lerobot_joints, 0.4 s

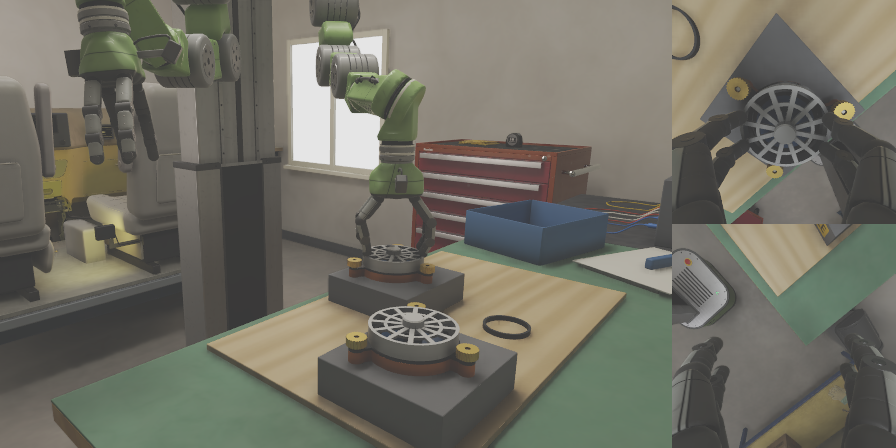R joints 52 -24 95 46 129 147 109, 351 -501 287, 16 2 -99, 78 -61 11, 126, tips 18 -74 147, 18 74 147, -18 74 147, -18 -74 147. L joints -36 21 45 20 33 -105 108, 511 -111 109, 1 0 -100, -77 -64 -1, 80, tips 18 48 147, 18 -48 146, -18 -48 146, -18 49 144. Torso joints 815. Base. Camera 1002 -805 351, -65 72 -23, 74 67 1
{"right_j1.pos": 52.5, "right_j2.pos": -24.0, "right_j3.pos": 94.8, "right_j4.pos": 46.2, "right_j5.pos": 128.6, "right_j6.pos": 147.4, "right_j7.pos": 108.9, "right_grip.pos": 100, "right_thumb_x.pos": 18.4, "right_thumb_y.pos": -73.9, "right_thumb_z.pos": 146.7, "right_index_x.pos": 18.4, "right_index_y.pos": 73.7, "right_index_z.pos": 146.7, "right_middle_x.pos": -18.4, "right_middle_y.pos": 73.7, "right_middle_z.pos": 146.7, "right_ring_x.pos": -18.4, "right_ring_y.pos": -73.7, "right_ring_z.pos": 146.7, "left_j1.pos": -35.6, "left_j2.pos": 21.4, "left_j3.pos": 45.0, "left_j4.pos": 20.4, "left_j5.pos": 32.5, "left_j6.pos": -104.6, "left_j7.pos": 108.5, "left_grip.pos": 64, "left_thumb_x.pos": 18.2, "left_thumb_y.pos": 48.4, "left_thumb_z.pos": 146.6, "left_index_x.pos": 18.4, "left_index_y.pos": -47.7, "left_index_z.pos": 146.0, "left_middle_x.pos": -18.4, "left_middle_y.pos": -47.7, "left_middle_z.pos": 145.7, "left_ring_x.pos": -18.4, "left_ring_y.pos": 49.0, "left_ring_z.pos": 144.4, "t1.pos": 814.9, "forward.pos": 0.0, "left.pos": 0.0, "turn_left.pos": 0.0}

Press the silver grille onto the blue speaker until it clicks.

{"right_j1.pos": 52.4, "right_j2.pos": -23.7, "right_j3.pos": 95.1, "right_j4.pos": 45.7, "right_j5.pos": 128.3, "right_j6.pos": 147.7, "right_j7.pos": 108.8, "right_grip.pos": 100, "right_thumb_x.pos": 18.4, "right_thumb_y.pos": -73.8, "right_thumb_z.pos": 146.7, "right_index_x.pos": 18.4, "right_index_y.pos": 73.6, "right_index_z.pos": 146.7, "right_middle_x.pos": -18.4, "right_middle_y.pos": 73.6, "right_middle_z.pos": 146.7, "right_ring_x.pos": -18.4, "right_ring_y.pos": -73.6, "right_ring_z.pos": 146.7, "left_j1.pos": -35.5, "left_j2.pos": 20.0, "left_j3.pos": 45.5, "left_j4.pos": 22.3, "left_j5.pos": 33.9, "left_j6.pos": -106.4, "left_j7.pos": 109.3, "left_grip.pos": 65, "left_thumb_x.pos": 18.2, "left_thumb_y.pos": 48.6, "left_thumb_z.pos": 147.3, "left_index_x.pos": 18.4, "left_index_y.pos": -48.4, "left_index_z.pos": 147.0, "left_middle_x.pos": -18.4, "left_middle_y.pos": -47.8, "left_middle_z.pos": 146.7, "left_ring_x.pos": -18.4, "left_ring_y.pos": 48.0, "left_ring_z.pos": 147.4, "t1.pos": 812.8, "forward.pos": 0.2, "left.pos": -0.2, "turn_left.pos": 0.0}
